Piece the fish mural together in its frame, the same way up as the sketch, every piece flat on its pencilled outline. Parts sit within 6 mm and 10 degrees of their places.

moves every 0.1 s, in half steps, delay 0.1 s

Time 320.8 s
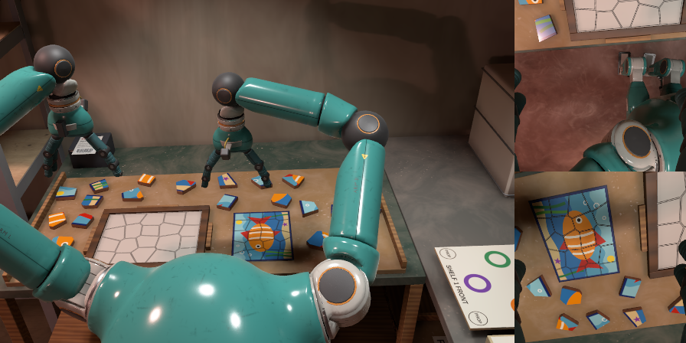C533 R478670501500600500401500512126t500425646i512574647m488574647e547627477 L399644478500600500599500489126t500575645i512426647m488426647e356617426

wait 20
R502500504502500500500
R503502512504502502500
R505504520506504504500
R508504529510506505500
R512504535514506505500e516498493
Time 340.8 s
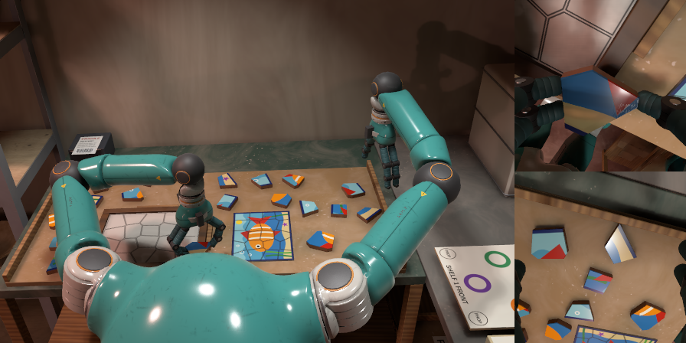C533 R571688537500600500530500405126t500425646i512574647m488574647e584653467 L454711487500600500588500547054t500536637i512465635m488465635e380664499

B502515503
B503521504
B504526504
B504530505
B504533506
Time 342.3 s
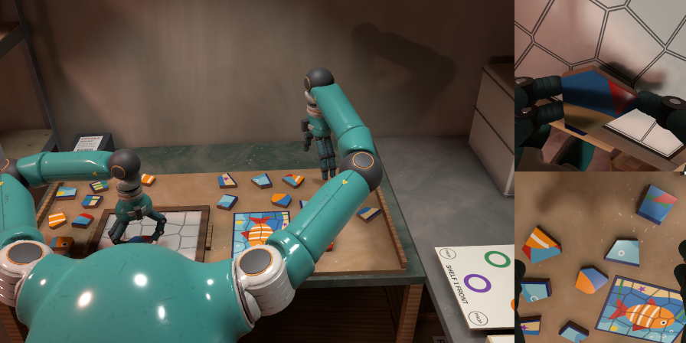C533 R532688549501600500534500406126t500425646i512574647m488574647e548653480 L417711494500600500586500551054t500536637i512465635m488465635e343664504

hold
hold
R502500500t500507500i500493500m500493500 L502506498
R504502500t500512500i500488500m500488500 L504512496
R510504503t500511500i500489500m500489500 L502514498
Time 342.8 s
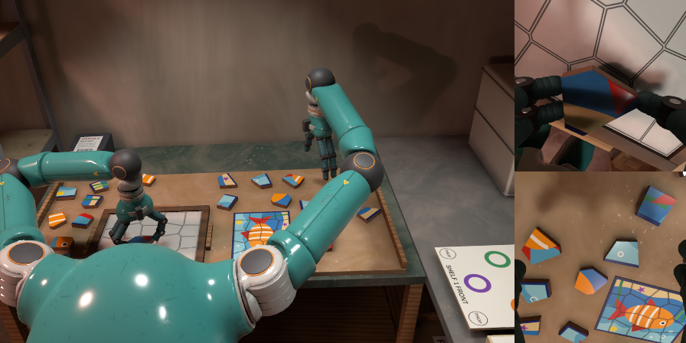C533 R532688549500600500534500406123t500429646i512569647m488569647e548653480 L418711494500600500586500551054t500536637i512465635m488465635e344665504

R514506505t500509499i500490499m500490499 L500516500
R518508505t500507500i500489500m500489500 L500514500
R518510505t500506500i500489500m500489500 L500512500
R520510505t500506500i500488500m500488500 L500508500
R520510507t500507500i500489497m500489497 L500506500t500489496i500508498m500507498
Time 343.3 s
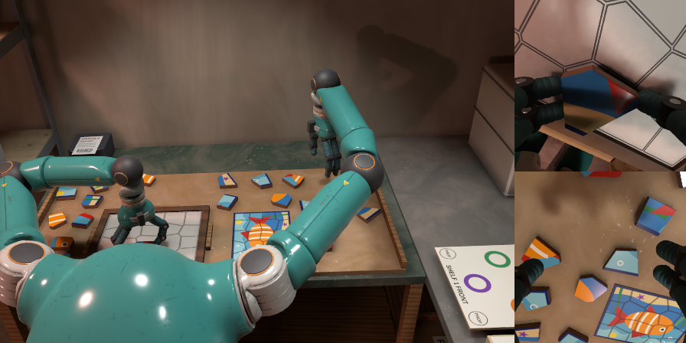C533 R536690550500600500534500406091t500443646i512551647m488551647e548654480 L418715494500600500586500551054t500536637i512465635m488465635e344667504

R520512507t500507500i500490494m500490494 L500502500t500496499i500503500m500503500
R520514505t500508500 L500498500t500501501i500499501m500499501
R520514505t500509497 L500494500t500502503i500498503m500498503
R520516505t500509494 L500492500t500501503
R518516505t500501500i500497499m500497499 L500486500
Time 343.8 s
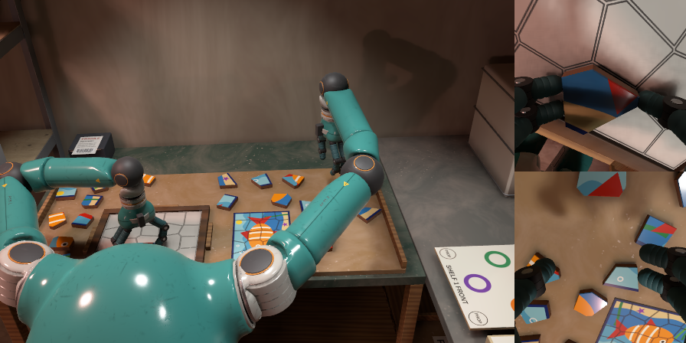C533 R542693552500600500534500406067t500455644i512540641m488539641e548655480 L418715494500600500586500551059t500539639i512463637m488463637e344667504

R520516505t500500499i500500499m500500499 L500480500t500497497i500504494m500504494
R520516505t500504499i500498500m500498500 L500478504500496500500t500494490m500505493
R520516505t500511497i500495500m500495500 L497482512500490500500t500495491i500502496m500503496
R520516505t500502497i500501500m500501500 L494490542500468500500t500496497i500502501m500502501
R518516505 L488496571500444500500t500502501i500501498m500500498
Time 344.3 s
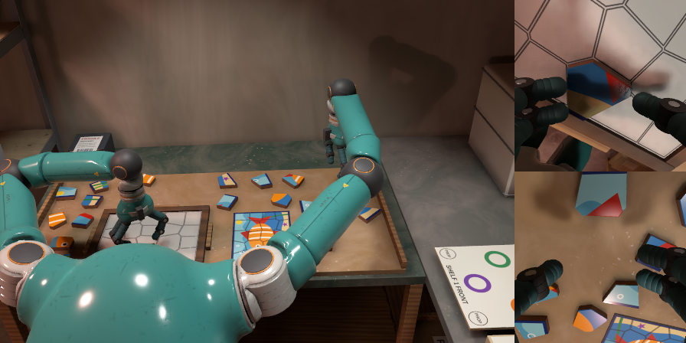C533 R547698553500600500534500406056t500463641i512536640m488536640e548657481 L417710496500600500583500556049t500533631i512467633m488467632e343664503

R518516507 L483500597500424500500t500500499i500500499m500500499
R520516507 L482500615500412500500t500498502i500504498m500504498
R520516505 L481502621500406500500t500501500i500500499m500500499e502492500
R520514505 L479502621502404502500t500500499m500501500
R518512505 L479500621502404502500t500500497m500498500
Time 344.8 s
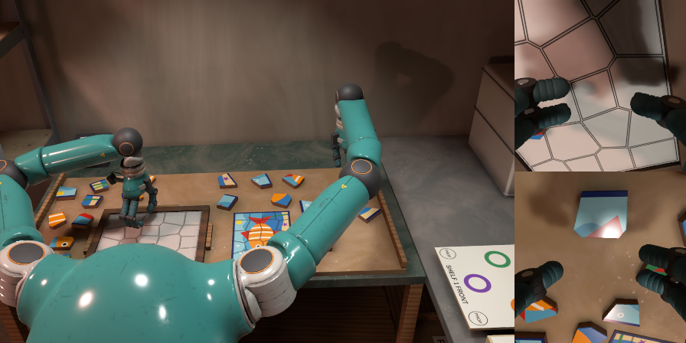C533 R552702555500600500534500406062t500460640i512539640m488539640e548659482 L413710525500600499518501598047t500533633i512469631m488469631e342664503

R520512505 L481500621502404500500
R520512505 L481500621502404500500
R518510505 L481500619502406500500
R514508505 L484502611502412500500
R510506505 L486502601502420502500
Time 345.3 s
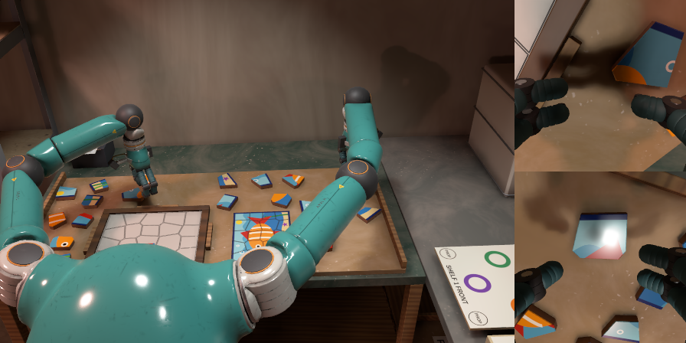C533 R557705556500600500534500406062t500460640i512539640m488539640e546660484 L407710559501600499433501574048t500533630i512468631m488468631e355664508

R506502502 L489508590502432502500
R504502500 L492516574502444500500
L495522548502462500500
R500500500 L499522522502484500500
L500516506502496500500
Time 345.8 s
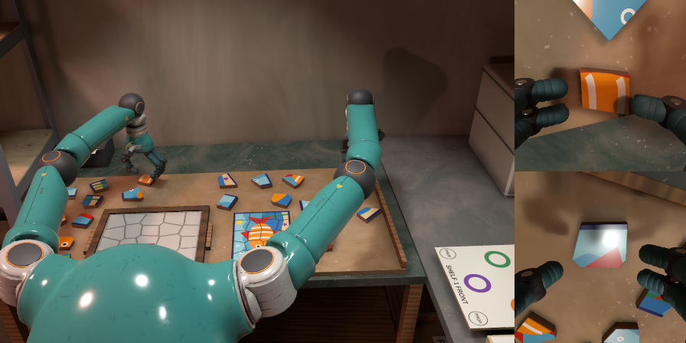C533 R559706557500600500534500406062t500460640i512539640m488539640e545661484 L404714578500600499405500530048t500533630i512468631m488468631e371665511

hold
hold
L502500500
hold
R500508500
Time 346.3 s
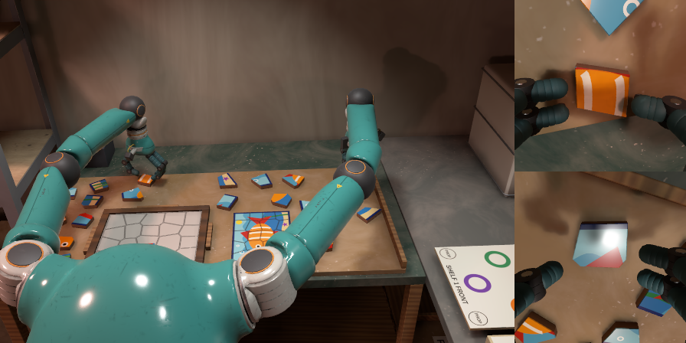C533 R559706557500600500534500406062t500460640i512539640m488539640e545661484 L404715578500600500405500530048t500533630i512468631m488468631e370666511

R500522502500502500500
R500532502
R498532500
R500530500
R500526500
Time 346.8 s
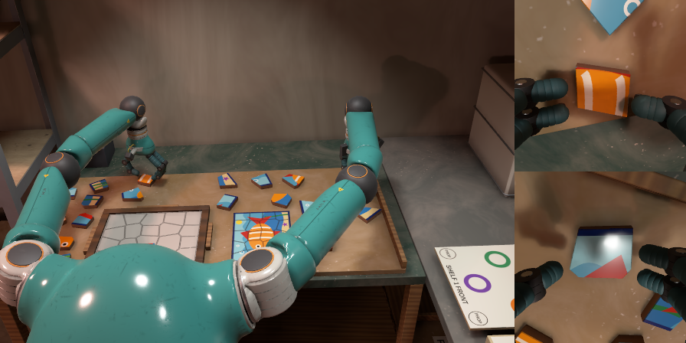C533 R558714557500600500533500406062t500460640i512539640m488539640e547664484 L404715578500600500405500530048t500533630i512468631m488468631e370666511

R500524500
R500522500t500500499i500499499m500499499
R500520500t500504494i500495493m500495493
R500514500t500505493
R500508502i500496493m500496493
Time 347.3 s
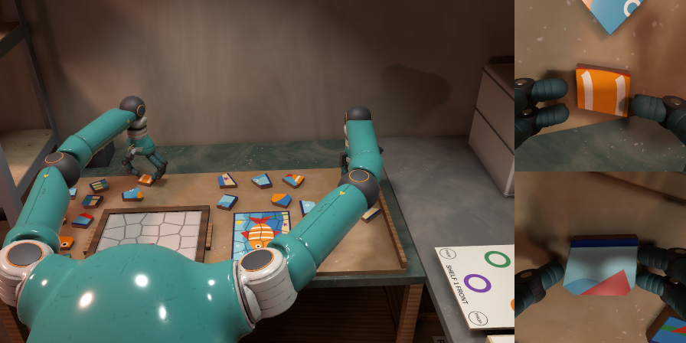C533 R558719557500600500533500406056t500462635i512535635m488535635e548667483 L404715578500600500405500530048t500533630i512468631m488468631e370666511

Rt500503502i500499502m500499502
Rt500507503i500496502m500495502
Rt500512501i500491501m500491501
R500498498t500513499i500490499m500490499
R500492498t500513496i500489496m500489496
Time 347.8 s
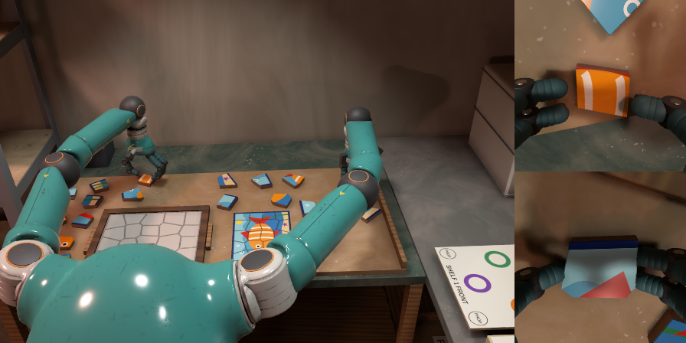C533 R558719557500600500533500406054t500464638i512534636m488535636e548667483 L404715578500600500405500530048t500533630i512468631m488468631e370666511

R500482500t500514494
R498474500i500490496
R486468497500496500500i500491497
R470464494500492500500
R439470489500484500500
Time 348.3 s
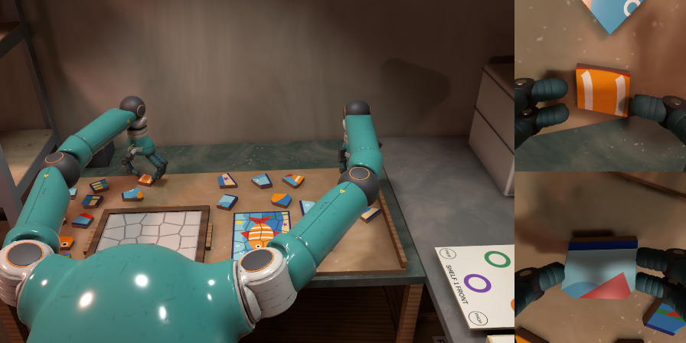C533 R555712556500600500536500407053t500464636i512534635m488534635e548664482 L404715578500600500405500530048t500533630i512468631m488468631e370666511

R403486483500476500500
R381498477500470500500
R373500475500468500500
R369498475498466500500e490492507
R367500475498466502500
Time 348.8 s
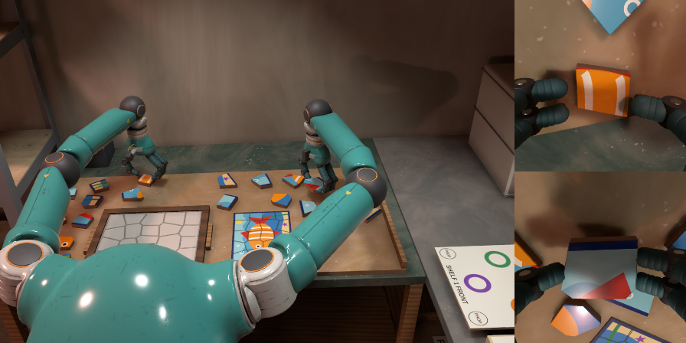C533 R524711550501600500560500420053t500464636i512534635m488534635e550662481 L404715578500600500405500530048t500533630i512468631m488468631e370666511

R367500475500466502500
R369502473500466502500
R367498475500466502500
R369498475498466500500
R367498473498466500500
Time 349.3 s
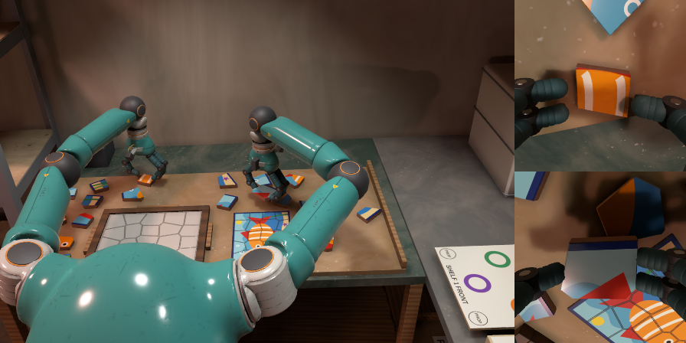C533 R488711543501600500583500444053t500464636i512534635m488534635e539663489 L404715578500600500405500530048t500533630i512468631m488468631e370665511

R367500473500466502500
R369500475500466502500e424496538
R369500475500466500500e414490535
R369500475500466500500 L500500500
R369498475500468502500
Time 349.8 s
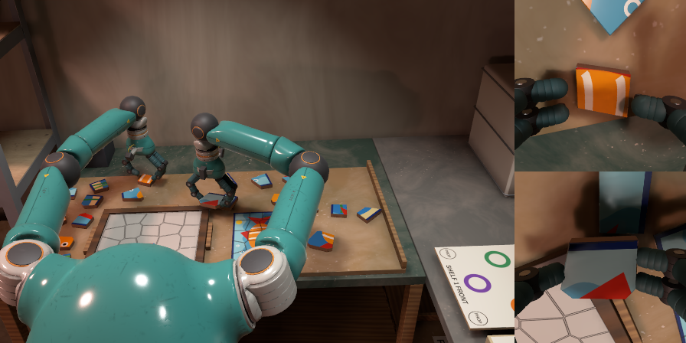C533 R451711535501600500597499474053t500464636i512534635m488534635e516662499 L404715578500600500405500530048t500533630i512468631m488468631e370665511

R371500473500468502500
R373500473500466500500
R389502478500470500500
R415502483502478500500
R451502489502488502500
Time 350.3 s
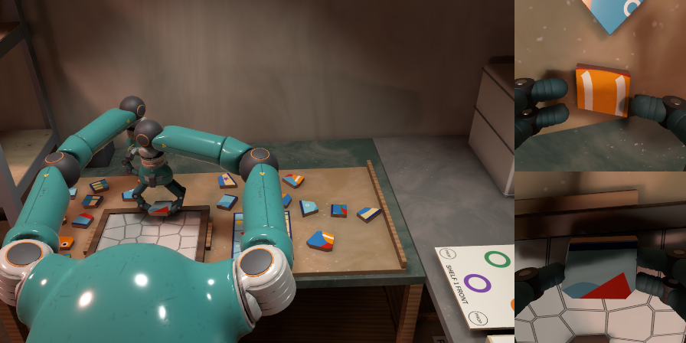C533 R420711529501600500600499502053t500464636i512534635m488534635e489662502 L404715578500600500405500530048t500533630i512468631m488468631e370666511

R480502497
R496502500500498500500
hold
hold
R500498500
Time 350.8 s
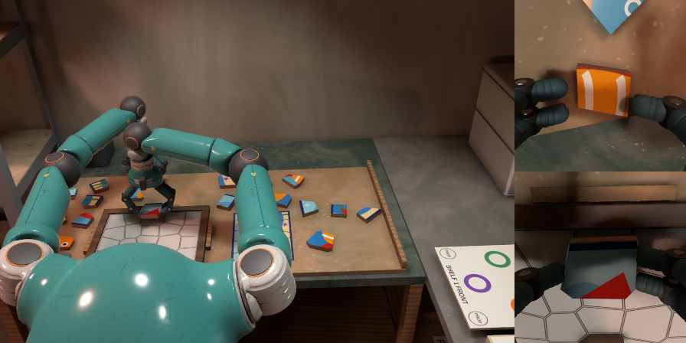C533 R417711528501600500600499504053t500464636i512534635m488534635e486662502 L404715578500600500405500530048t500533630i512468631m488468631e370666511

hold
R500502500500502502500 L498504500
R500508500500504502500 L496512502500498500500
R500512502 L498516502
R500516502 L500512500i500501500m500501500
R500516500 L500508500t500496500i500505500m500505500
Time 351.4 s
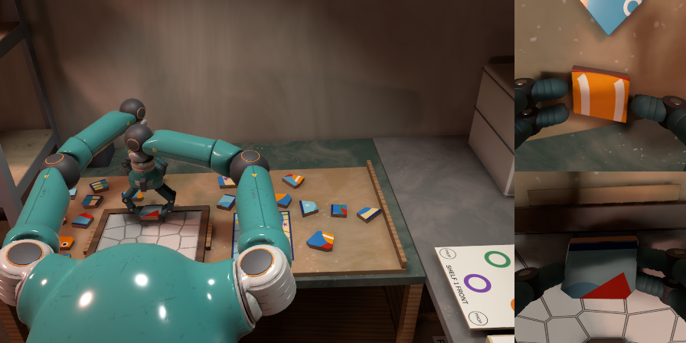C533 R417714528500600500600500503053t500464636i512534635m488534635e487664502 L404718578500600500404500529048t500533630i512468631m488468631e370667511

R500516498
R500512498 Li500505500m500504500
R500508500t500513495i500492498m500491497 Lt500494500i500505500m500506500
Rt500506498i500496499m500495499 Lt500498499i500501499m500501499
Rt500500501i500500501m500500501 Lt500496498i500503498m500503498
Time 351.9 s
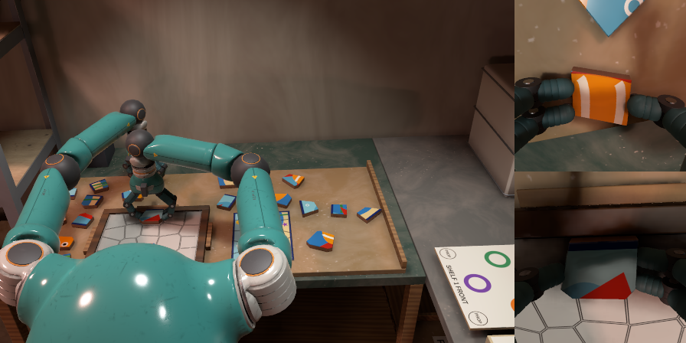C533 R417717528500600500600500503054t500464636i512534635m488535635e487665502 L404718578500600500404500529040t500529631i512473631m488473631e370667511

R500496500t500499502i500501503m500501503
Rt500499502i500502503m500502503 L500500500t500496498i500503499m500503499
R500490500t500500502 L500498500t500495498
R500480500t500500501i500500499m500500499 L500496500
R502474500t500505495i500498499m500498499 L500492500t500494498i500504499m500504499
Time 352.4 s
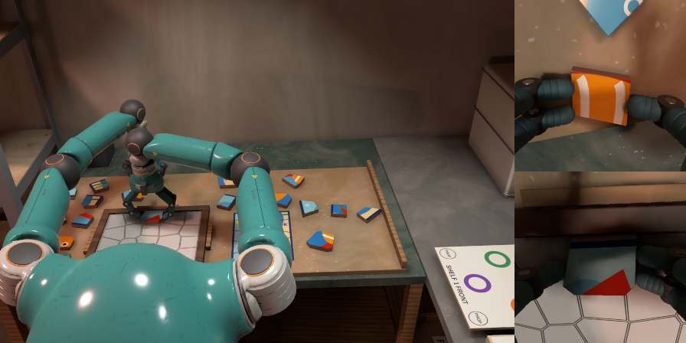C533 R417714528500600500600500503058t500462639i512536638m488537638e487664502 L404718578500600500404500529039t500529630i512473631m488473631e370667511

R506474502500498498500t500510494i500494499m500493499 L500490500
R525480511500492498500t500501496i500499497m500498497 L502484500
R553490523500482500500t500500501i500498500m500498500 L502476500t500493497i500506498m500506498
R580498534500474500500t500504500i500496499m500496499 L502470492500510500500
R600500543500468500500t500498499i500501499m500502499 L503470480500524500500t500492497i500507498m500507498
